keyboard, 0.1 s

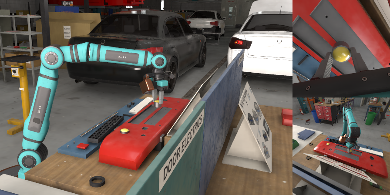R 73 484 1592, 0 100 -1, 62 -1 -78, 42. Camera 619, 1 28 96, 100 -2 0

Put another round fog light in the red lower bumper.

> d5 w24 q1 x10
